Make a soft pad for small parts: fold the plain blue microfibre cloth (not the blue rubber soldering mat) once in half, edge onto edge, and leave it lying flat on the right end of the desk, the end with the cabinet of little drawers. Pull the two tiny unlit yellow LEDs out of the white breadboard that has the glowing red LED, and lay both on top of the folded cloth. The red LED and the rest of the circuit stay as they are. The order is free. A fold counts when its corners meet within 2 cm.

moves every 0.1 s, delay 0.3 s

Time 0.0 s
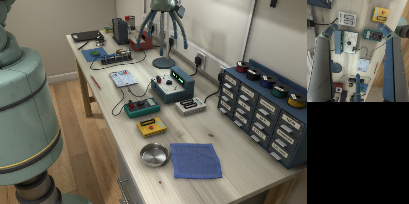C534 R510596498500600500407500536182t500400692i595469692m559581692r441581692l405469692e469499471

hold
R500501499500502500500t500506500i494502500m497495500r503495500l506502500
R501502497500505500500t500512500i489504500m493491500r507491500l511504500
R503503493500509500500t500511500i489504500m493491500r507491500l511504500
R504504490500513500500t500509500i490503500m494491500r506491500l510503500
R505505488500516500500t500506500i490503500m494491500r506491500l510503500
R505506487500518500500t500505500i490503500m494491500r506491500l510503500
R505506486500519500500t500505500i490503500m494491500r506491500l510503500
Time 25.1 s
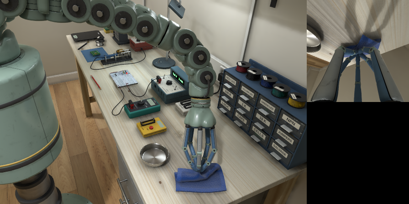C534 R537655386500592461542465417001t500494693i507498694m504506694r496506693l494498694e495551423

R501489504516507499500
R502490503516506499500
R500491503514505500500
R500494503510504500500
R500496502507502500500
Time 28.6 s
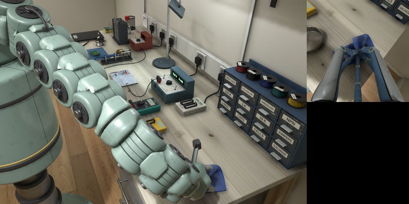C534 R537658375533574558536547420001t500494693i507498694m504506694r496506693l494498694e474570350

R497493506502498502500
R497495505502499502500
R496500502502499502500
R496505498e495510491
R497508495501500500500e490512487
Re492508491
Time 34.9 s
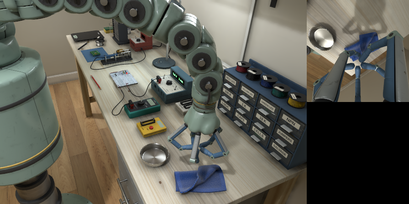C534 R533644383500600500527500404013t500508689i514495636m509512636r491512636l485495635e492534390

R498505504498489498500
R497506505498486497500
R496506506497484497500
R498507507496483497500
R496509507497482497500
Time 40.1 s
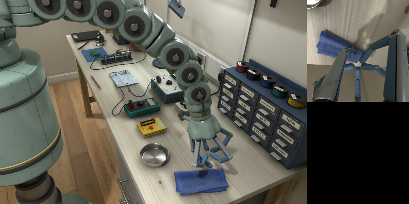C534 R546656387525597493593474475008t500500691i515495633m509512634r491512633l485495634e489542394

R474499466500495501500
R475499466500495500500
R476501468500495500500e483497472
R477503472500496501500e483501474
R484507480500497500500e488505481
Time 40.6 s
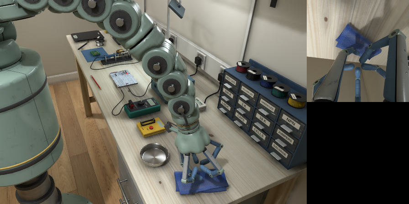C534 R534656372526596495595473482008t500500691i515495633m509512634r491512633l485495634e483538383

R488513489
R492515496
R495515500
R496510504
R495503506
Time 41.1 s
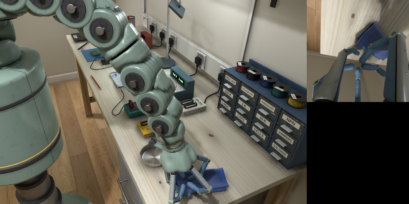C534 R525660362526596496596474487008t500500691i515495633m509512634r491512633l485495634e477541374

R494499506
R494500507
R494500506
R494500506
hold
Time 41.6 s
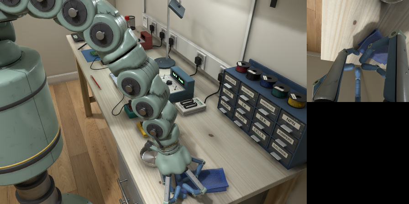C534 R523663365526596496595474487008t500500691i515495633m509512634r491512633l485495634e476542376

hold
hold
R500495497
R500489495
R500480497
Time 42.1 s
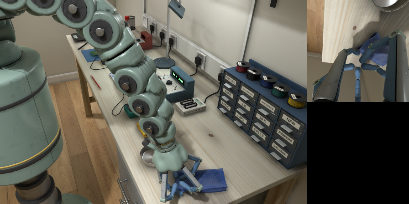C534 R521663367526596496596474487008t500500691i515495633m509512634r491512633l485495634e475541378

R499473504500500501500e499476513
R498471513500498504500e506472520
R498473522501495507500e508473521
R499475531501492509500
R497477539501490512500
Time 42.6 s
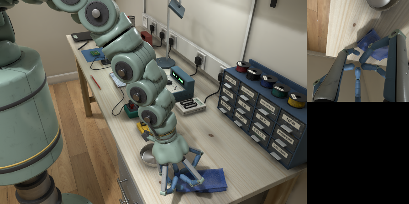C534 R520652368524597496596476488008t500500691i515495633m509512634r491512633l485495634e475532382

R497479539500490513500
R497482534500492512500
R498486525501494509500
R499491516501496506500
R499496507
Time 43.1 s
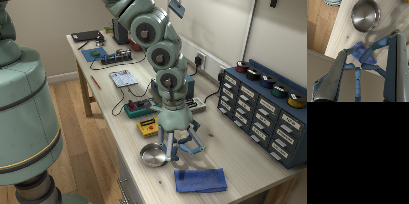C534 R518640387506600499600494503008t500500691i515495633m509512634r491512633l485495634e479523395

hold
hold
R500500500
Rt500499500i500500501r500500501l500500501
Rt500486505i509497520m503504516r497504517l491497519
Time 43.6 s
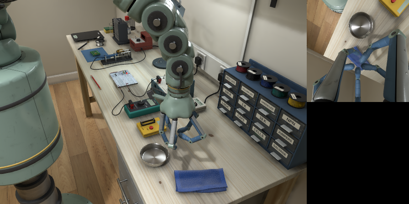C534 R517638391500600500600500506008t500500691i515495633m509512634r491512633l485495634e481522396

Rt500453509i545485549m516522544r484522545l455485548
Rt500422504i596469543m537550555r463550555l404469543
Rt500423496i605466513m545561538r455561538l395466514
Rt500451493i577475484l423475484
Rt500476494i533489482l467489482
Ri510497492m504505499r496505499l489496491
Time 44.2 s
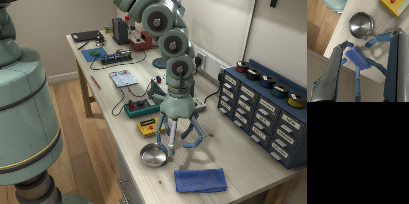C534 R517638391500600500600500506109t500437700i584473686m535548687r465548687l416473686e481522396

Ri503499498
Rt500499499
hold
R499500502500499500500t500506499m497497500r502497500
R497500510500496500500t500511500m494492500r506492500
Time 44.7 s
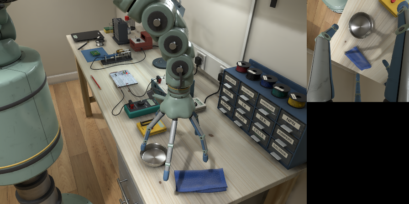C534 R517638391500600500600500506182t500400692i638455665m558580691r441581691l362455665e481522396

R494500519500494500500t500512500m492490500r507490500
R489500532500490500500t500510500m493490500r507491500
R485500542501487500500t500506500m493490500r507491500
R484501545501486500500t500505500m493490500r507490500e494492544
R485500544501484499500t500505500m493490500r507490500e493490546
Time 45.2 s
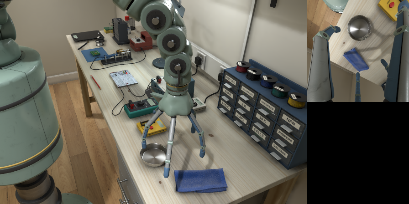C534 R516638397501600500599499513164t500412692i638455665m552571691r448572692l362455665e479521404

R483500546501483500500t500507500m493490500r507490500
R484500546500482499500t500508500m493490500r507490500
R484500548501481499500t500508500m493490500r507490500e488494543
R482500550501481500500t500509500m493490500r507490500
R481500551500482500500t500509500m493490500r507490500
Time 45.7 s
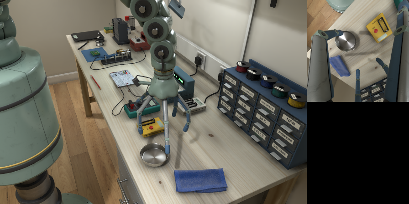C534 R507638421502600502591498541132t500422692i638455665m540556691r459557691l362455665e474518428

R483500551500482499500t500509500m493490500r507490500
R482500551501482499500t500510500m493490500r507490500
R482500549501482499500t500510500m493490500r507490500
R482500549500481499500t500510500m493490500r507490500
R483501550500481499500t500510500m493491500r507490500
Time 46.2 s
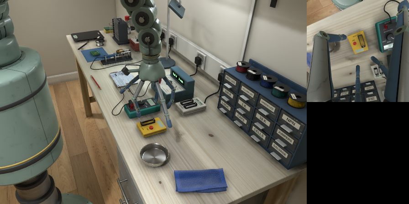C534 R498638449503600503571495570097t500437692i638455665m529540691r470541691l362455665e465516451

R483500550501482499500t500512500m493491500r507490500e486500529
R483500551501482499500t500512500m493491500r507490500e488498528
R482500552501483499500t500512500m493491500r507490500e485502526
R482500551501483499500t500512500m493491500r507490500e484502524
R483500551501483498500t500512500m493491500r507490500e486504523
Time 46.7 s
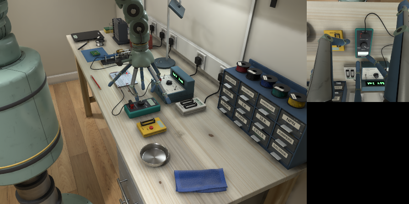C534 R489638476504600505543494590061t500454692i638455665m519526691r481526692l362455665e455517468

R483501551501483498500t500512500m493491500r506491500e487505521
R483500551501483498500t500512500m497496500r503496500e490506521
R483500551501484499500t500512500m497497500r502497500e494507518
R483501551501485499500t500512500
R483500550501485498500t500503499i498501502m497496499r503496499l502501502
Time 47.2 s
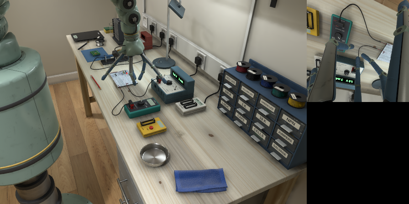C534 R480638504506600506512493599024t500474692i638455665m508512691r492512692l362455665e447519481

R482501552501485498500t500505497i493502506m496494497r504494497l508503507
R482502552501485499500t500501500i500500499m500499500r500499500l500500501
R482505550501485499500t500506499i499500501m499498499r501498499l501500501
R483508549501486498500t500506499i493502506m498497499r502497499l507502506
R484512547502487498500t500500501i502499498m501502501r499502501l497499498
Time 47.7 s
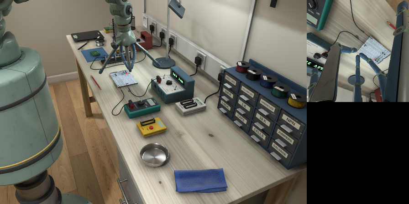C534 R471638531507599508483494598008t500486690i634456669m505507690r495507690l366456669e446527492

R486517542502489498500t500498502
R489520529501493499500
R493522518501496499500
R497521508l497499497e494515509
R499516505e496506507
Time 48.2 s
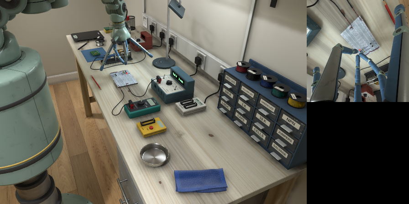C534 R462645556508599510461494592010t500488691i637456666m506509691r494509692l364456668e443546504

R499509501
hold
R500498500
hold
hold
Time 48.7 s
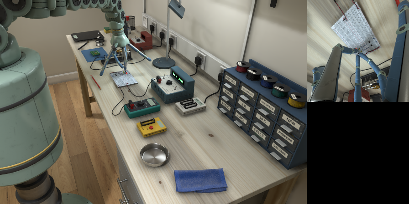C534 R461653560508599511459493591011t500488692i638455665m507509691r493509692l363456667e441551506

R500500500
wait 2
R500501500
R499506500
R498511500e497504504
R498513500e496503506
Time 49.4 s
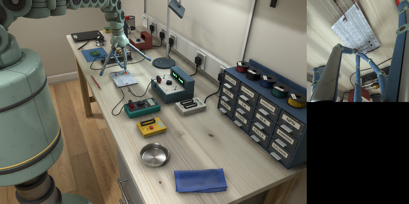C534 R461653560508599511459493591011t500488692i638455665m507509691r493509692l363456667e441551506

R499512499
R499510499
R500507500
R499507500
R500507500e498503503
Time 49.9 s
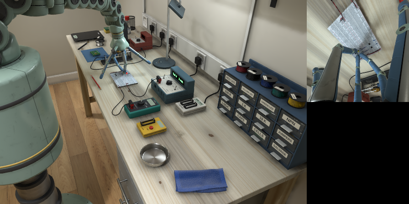C534 R461658559508599511459493591011t500488692i638455665m507509691r493509692l363456667e440554508

hold
hold
hold
hold
hold
